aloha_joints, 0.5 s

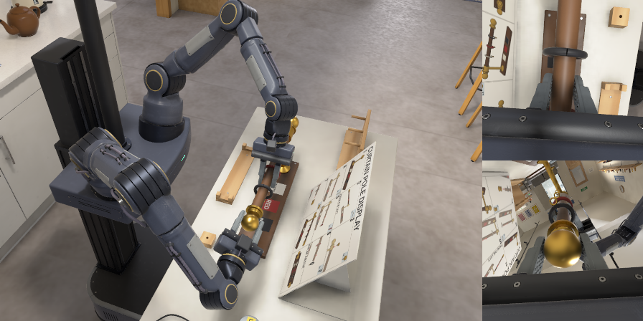R joints 24 56 -7 80 61 98 58, 501 -193 160, 1 100 3, -92 0 39, 46. L joints -10 46 21 85 -19 52 -53, 501 -40 162, 0 -35 -94, -100 0 0, 27. Torso joints 578. Base. Camera 679 -859 1022, -22 70 -68, 94 33 3
[-0.173, 0.809, 0.365, 1.485, -0.329, 0.906, -0.934, 0.25, 0.424, 0.974, -0.128, 1.401, 1.073, 1.713, 1.019, 0.42, 0.578, 0.000, 0.000, 0.000]

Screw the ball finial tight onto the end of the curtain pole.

[-0.171, 0.809, 0.365, 1.489, -0.329, 0.901, -0.934, 0.00, 0.328, 0.981, -0.279, 1.410, 1.154, 1.774, 2.108, 0.37, 0.579, 0.000, 0.000, 0.000]
